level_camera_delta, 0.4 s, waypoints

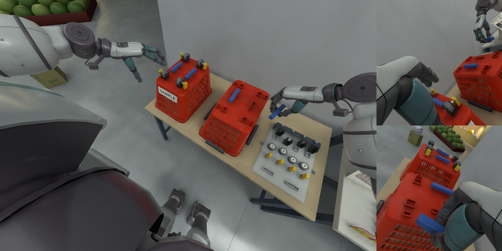R 418 480 346, -3 100 0, -64 -2 77, 14, tips 22 39 153, 29 73 154, 6 73 155. L -179 392 517, 40 91 14, -85 42 -32, 119, tips 21 14 152, 30 -130 154, 6 -130 154. Base. Camera 809, 0 87 49, 100 0 0

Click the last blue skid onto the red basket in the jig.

R456501573501475500486t503531488i500478491m501488495 L500500500500500500500i500500500m500500500 B500499500
